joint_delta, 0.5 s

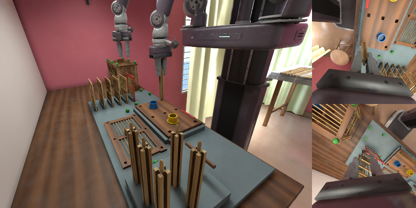R joints 36 28 22 101 0 29 -81, 370 -412 1046, 0 0 -100, -71 71 0, 34. L joints -55 46 13 98 7 23 -42, 284 -152 977, -4 -3 -100, 100 0 -4, 18. Torso joints 850. Base. Camera 650 434 1137, -45 -79 -43, -86 51 -3

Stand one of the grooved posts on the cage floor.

L468508495492418504610482 B500500500
